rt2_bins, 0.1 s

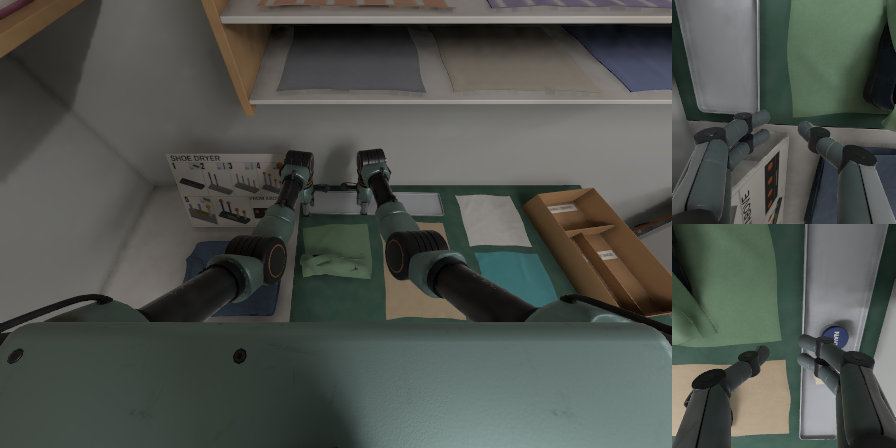R 598 -99 119, 0 0 -100, 100 0 0, 30, tips 0 -24 145, 12 23 147, -12 23 147. L 591 104 119, 0 0 -100, -100 0 0, 30, tips 0 24 145, 12 -23 147, -12 -23 146. Base. Head 0 60. Camera 122 0 828, 49 0 -87, 0 -100 0

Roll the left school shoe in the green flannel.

0 125 128 121 128 128 128 194 128 128 128 128 128 128 128 128 128 126 128 120 128 128 128 194 128 128 128 128 128 128 128 128 128 128 128 128 128 128
